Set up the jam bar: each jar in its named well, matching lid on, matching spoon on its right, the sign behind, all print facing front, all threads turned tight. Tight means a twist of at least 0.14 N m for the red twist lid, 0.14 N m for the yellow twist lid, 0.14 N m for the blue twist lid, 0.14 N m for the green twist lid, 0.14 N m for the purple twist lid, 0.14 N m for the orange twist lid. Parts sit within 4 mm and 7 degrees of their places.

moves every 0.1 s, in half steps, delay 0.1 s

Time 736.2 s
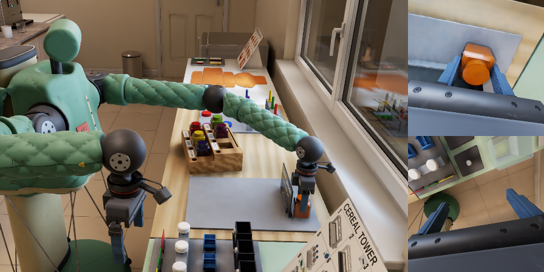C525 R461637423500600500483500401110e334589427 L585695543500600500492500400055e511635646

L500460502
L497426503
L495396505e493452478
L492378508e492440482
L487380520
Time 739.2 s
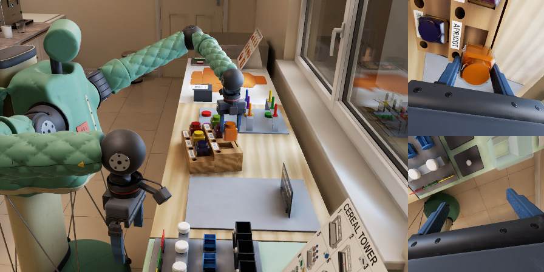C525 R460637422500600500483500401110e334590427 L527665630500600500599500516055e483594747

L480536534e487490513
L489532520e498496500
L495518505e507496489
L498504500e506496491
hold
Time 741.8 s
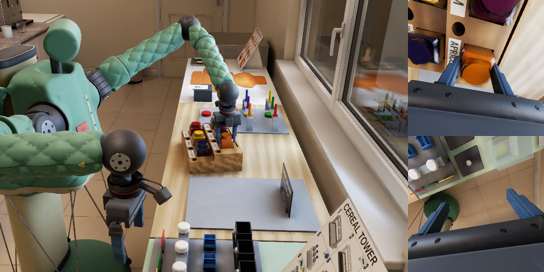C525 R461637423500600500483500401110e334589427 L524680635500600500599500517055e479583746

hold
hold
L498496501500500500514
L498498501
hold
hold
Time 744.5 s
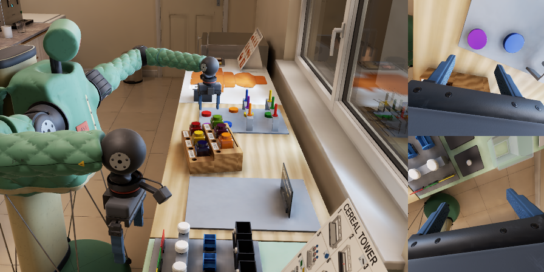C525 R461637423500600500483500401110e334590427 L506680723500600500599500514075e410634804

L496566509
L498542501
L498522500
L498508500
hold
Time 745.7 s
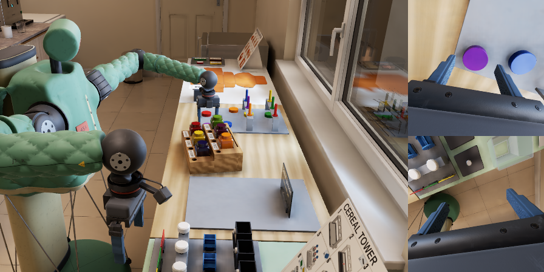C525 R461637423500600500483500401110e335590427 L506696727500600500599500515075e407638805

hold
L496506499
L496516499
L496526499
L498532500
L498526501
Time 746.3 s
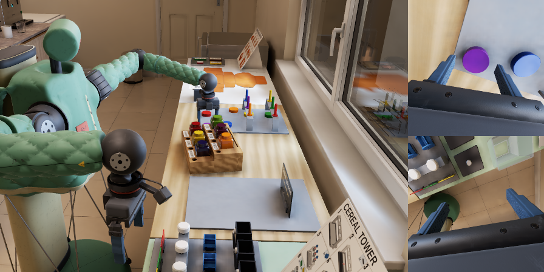C525 R461637423500600500483500401110e335590427 L506700726500600500599500515075e407638804

L498516501500500500466
L498506501
hold
hold
hold
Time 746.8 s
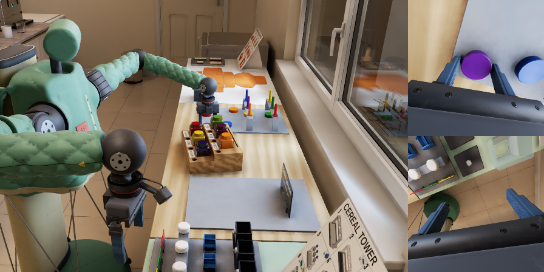C525 R461637423500600500483500401110e335590427 L505704726500600500599500515052e407638804

hold
L500496500
L500484500
L498468500
L498440500
L499414494
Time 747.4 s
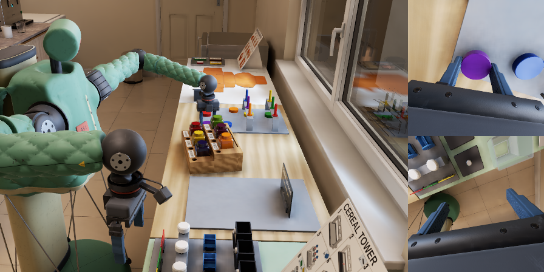C525 R461637423500600500483500401110e335590427 L506700726500600500599500515052e407638804

L504402474
L510394451
L515404428
L517418411
L520430400
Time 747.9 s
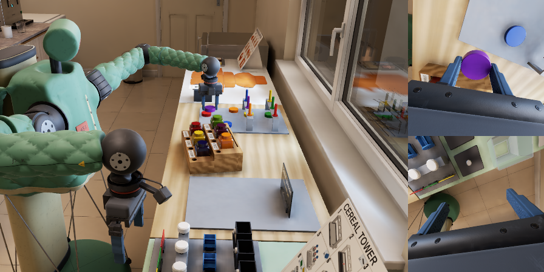C525 R461637423500600500483500401110e335590427 L508674714500600501599500514052e416630802

L521440394498498500500
L520450390e597424447
L519458392e594426440
L522462388498498500500e596430432
L522474388e593438428
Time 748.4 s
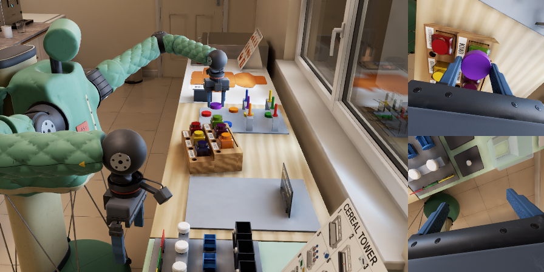C525 R461637423500600500483500401110e335590427 L515660684500600500599500516052e441610790

L521492396e587450428
L517514410e578468432
L512536441e557490452
L506550475e536508471
L501542494
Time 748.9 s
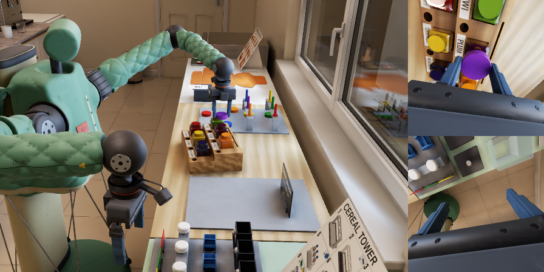C525 R461637422500600500483500401110e334590427 L520664660500600500599500516052e461599773

L498528501
L497510503
hold
hold
hold
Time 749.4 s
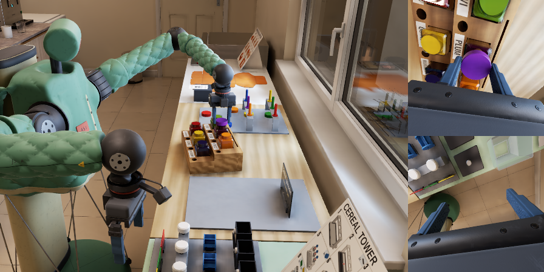C525 R461637422500600500483500401110e334590427 L520669660500600500599500516052e463601772

hold
hold
L499498504
L499500506
hold
hold
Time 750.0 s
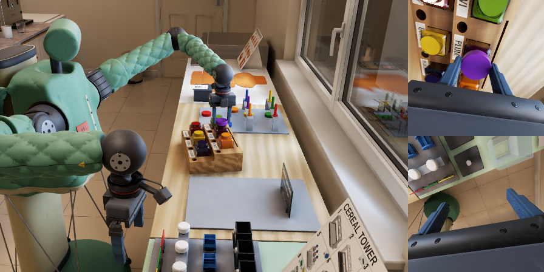C525 R461637423500600500483500401110e334590427 L520669660500600500599500516052e463601773

L498496501
hold
L498500501
L498502501
L500504500
L500508500
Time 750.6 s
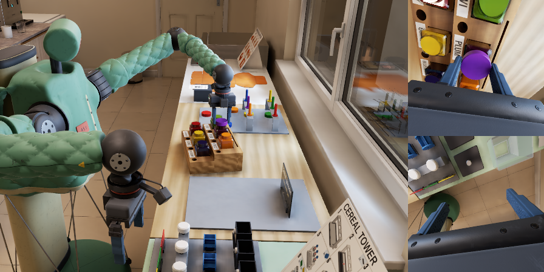C525 R461637422500600500483500401110e334590427 L520670660500600500599500516052e463602773

L498510501
L497508503
L499508504
L500508502
L498504501
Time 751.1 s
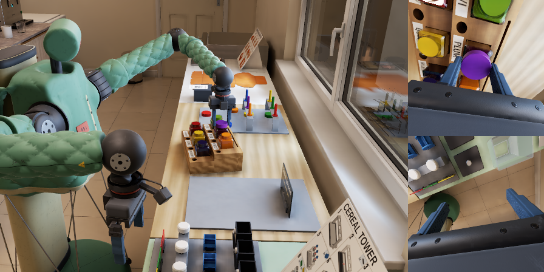C525 R461637423500600500483500401110e334590427 L520672660500600500599500516052e463603773

hold
hold
L498502501500526500500
L498500501500558500500e508502494
L498500501500582500500
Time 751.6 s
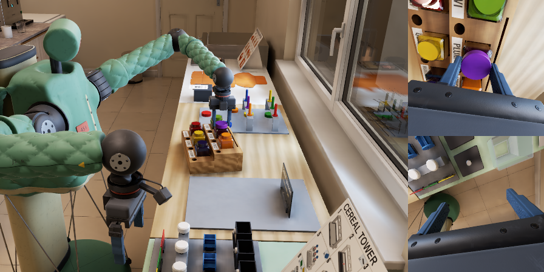C525 R461637423500600500483500401110e334590427 L520672660500600500600500503052e463603772

L498500501500600500500e510508494
L498500501500608500500
L498500501500610500500e509510496
L497500503500610500500
L497500503500608500500e507508496
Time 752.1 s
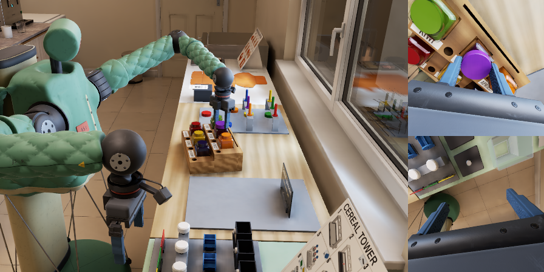C525 R461637423500600500483500401110e334590427 L520673660500600500561500420052e464605773

L497500503500608500500
L498500501500608500500e510508494
L498500501500608500500
L498500501500610500500e510508492
L497500503500610500500
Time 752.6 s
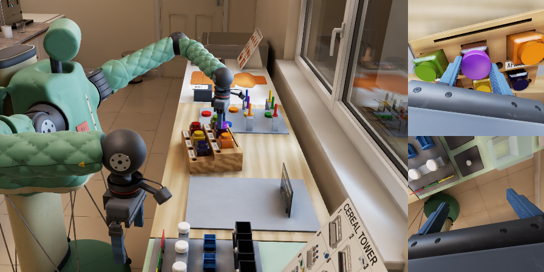C525 R461637423500600500483500401110e334589427 L520673660500600500463500407052e464608773

L497500503500608500500e508506494
L497500503502606500500
L498498501502608500500
L498498501500610500500e510510492
L498498501500608502500
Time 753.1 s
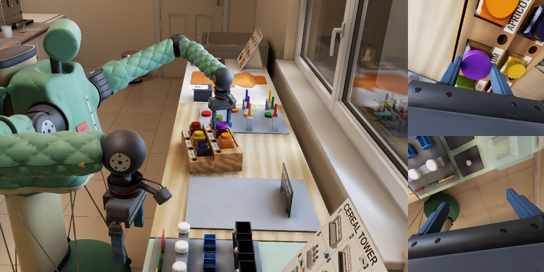C525 R461637423500600500483500401110e334590427 L520673660500600500401500484052e465610773

L498498501500606500500e508504494
L498498501500606500500
L498498501500606500500e507506496
L500498502500606500500
L500498502500608500500
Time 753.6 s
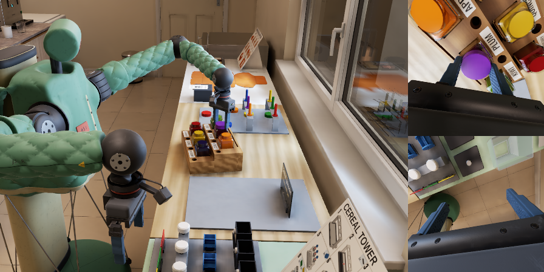C525 R461637422500600500483500401110e334590427 L520673660500600500435500576052e465612774

L497498503500608500500e508508494
L497498503500608500500
L498498501500608500500e508504494
L498498501500608500500
L498496501500604500500e507506496
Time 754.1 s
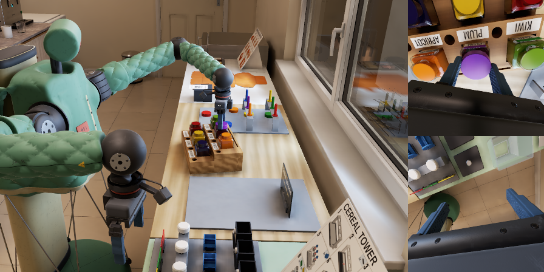C525 R461637423500600500483500401110e334590427 L520673660500600500531500595052e465614774

L498496501500590500500
L498496501500568500510
L498496501500538500500
hold
hold
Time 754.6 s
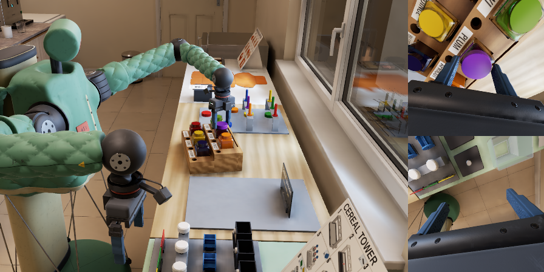C525 R461637423500600500483500401110e334590427 L520673660500600500581499559062e465616774

L499500504500494500500
L499500504500468500500e505494495
L500498502498438500500
L500496502498420500500e506496493
L498498501500408500500
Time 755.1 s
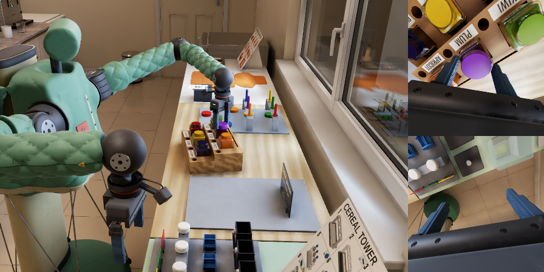C525 R461637423500600500483500401110e334589427 L520673660500600500559500581062e465615774

L500498502500404500500e506490493
L500498502500404500500
L498498501500404500500
L498498501500406500500e505492495
L499498504500406500500
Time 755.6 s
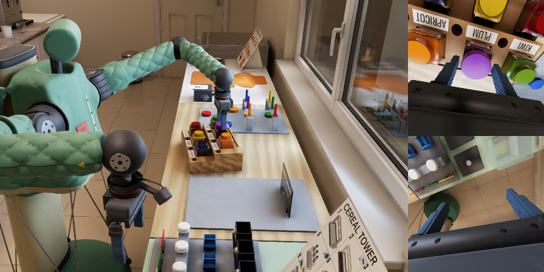C525 R461637422500600500483500401110e334590427 L520673660500600500473500596062e465614774

L499496504500404500500
L498498501500406500500e505494495
L498498501500406500500
L500498502500414500500e506490493
L500498502500426500500
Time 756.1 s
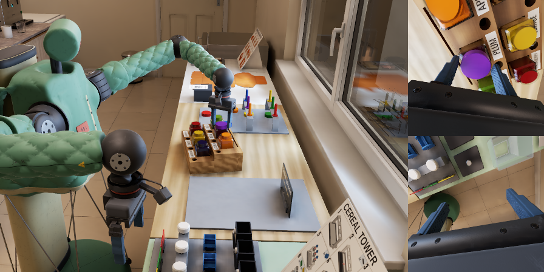C525 R461637422500600500483500401110e334590427 L520673660500600500408500539062e465612774

L498498501500456500500
L498498501
hold
L500498502500500498480
hold
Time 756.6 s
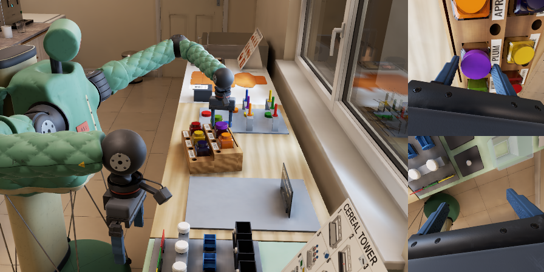C525 R461637423500600500483500401110e334590427 L520673660500600501401500513062e465611773

hold
hold
hold
hold
L498498501498506500500
L498498501498532501500
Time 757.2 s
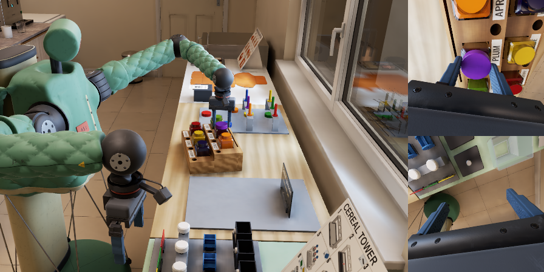C525 R461637423500600500483500401110e334590427 L520673660500600501401500513052e465611773

L498498501500560502500
L498498501500580500500e508502494
L498498501500588500500
L498498501500594500500
L500498502500594500500e507506496
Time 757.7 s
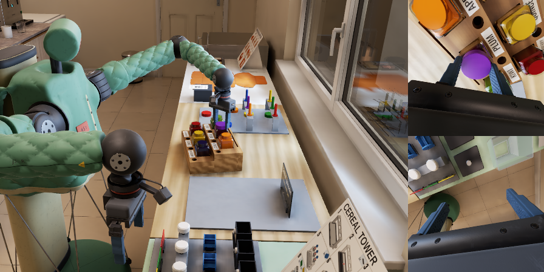C525 R461637422500600500483500401110e334590427 L520673660500600500430500571052e465612774

L500498502500592500500
L498498501500592500500
L498498501500582500500e505502497
L499498504500566500500
L500498502500548500500
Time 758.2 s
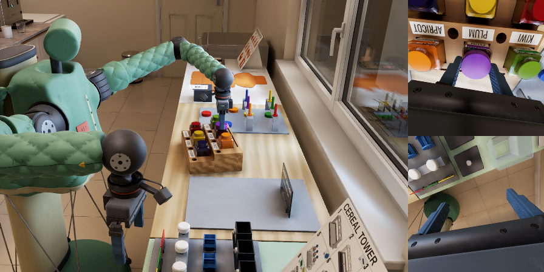C525 R461637423500600500483500401110e334590427 L520673660500600500504500600052e465614774

L498498501500532500500
L498498501500528500500
L499498504500526500500
L499498504500526500500
L498498501500526500500
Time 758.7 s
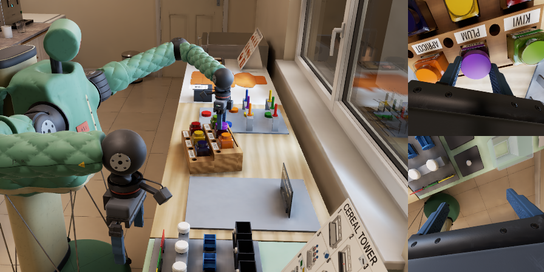C525 R461637422500600500483500401110e334590427 L520673660500600500534500594052e465615774

L498498501500526500500e508498492
L500498502500526500500
L500498502500518500500
L498498501500512500500
L498498501500510500500
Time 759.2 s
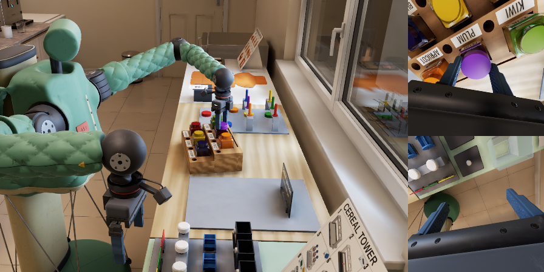C525 R461637423500600500483500401110e334590427 L520674660500600500552500585052e465615774

L498498501500510500500
L498498501500500500500
hold
hold
hold
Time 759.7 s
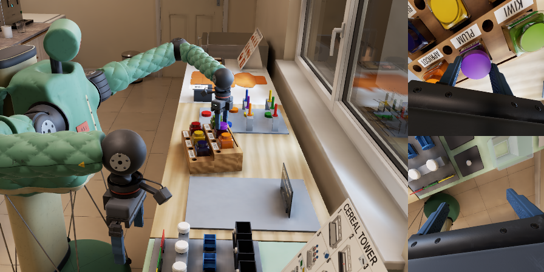C525 R461637423500600500483500401110e334590427 L520674660500600500555500584052e465615774

hold
L500498502500500500515
hold
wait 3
L497488503
L497474503
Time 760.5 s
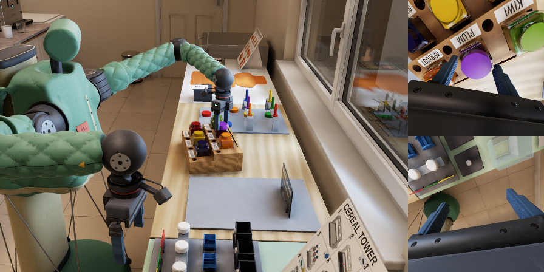C525 R461637422500600500483500401110e334590427 L520674660500600500555500584067e465615774

L502462519498498500500
L504456542500492500500
L508466563500474500500
L509482576500450500508e457504535
L509494576500432500500e457506533
